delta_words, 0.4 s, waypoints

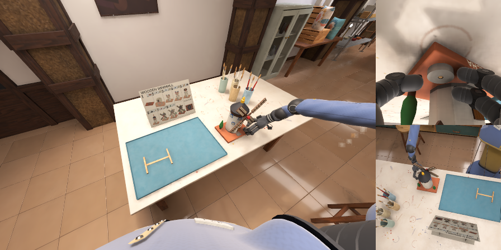R 454 745 652, -50 83 26, -52 -5 -85, 44, tips 0 -33 159, 15 36 164, -15 31 160. Base. Head -3 47. Camera 782, 0 73 68, 100 1 0

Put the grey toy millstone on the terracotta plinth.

R right 9 up 15 near 11 tipaway 0 open 3t500500500i500504501m500500500 B500500500 E501500
